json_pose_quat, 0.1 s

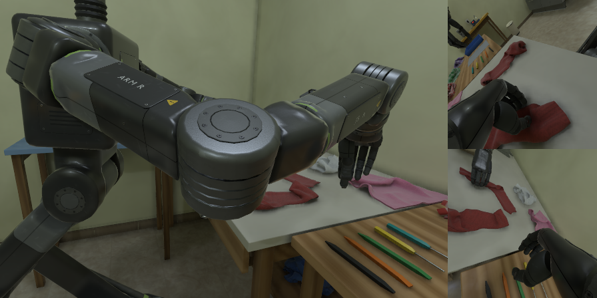R 569 -180 942, 0 0 -100, 53 85 0, 37, tips 15 21 124, 21 73 125, 4 73 125, -12 73 122, -28 75 109. L 444 227 815, 0 3 -100, -2 100 3, 25, tips 15 -27 124, 21 -67 125, 4 -66 125, -13 -67 122, -28 -69 109. Base. Camera 235 -663 1139, 13 96 -26, 99 -12 4
{"right": {"position": [0.569, -0.180, 0.942], "rotation": [0.001, -0.275, -0.961, 0.000], "gripper": 0.037, "thumb": [0.015, 0.021, 0.124], "index": [0.021, 0.073, 0.125], "middle": [0.004, 0.073, 0.125], "ring": [-0.012, 0.073, 0.122], "little": [-0.028, 0.075, 0.109]}, "left": {"position": [0.444, 0.227, 0.815], "rotation": [0.000, 0.009, -1.000, -0.014], "gripper": 0.025, "thumb": [0.015, -0.027, 0.124], "index": [0.021, -0.067, 0.125], "middle": [0.004, -0.066, 0.125], "ring": [-0.013, -0.067, 0.122], "little": [-0.028, -0.069, 0.109]}, "base": [0.000, 0.000, 0.000]}

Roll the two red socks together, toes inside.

{"right": {"position": [0.570, -0.180, 0.942], "middle": [0.004, 0.072, 0.125], "ring": [-0.012, 0.072, 0.121], "little": [-0.027, 0.076, 0.109]}, "left": {"position": [0.444, 0.227, 0.813], "rotation": [0.001, 0.009, -1.000, -0.013], "gripper": 0.016, "thumb": [0.015, -0.031, 0.124], "index": [0.021, -0.063, 0.125], "middle": [0.004, -0.061, 0.125], "ring": [-0.013, -0.062, 0.122], "little": [-0.028, -0.063, 0.109]}}
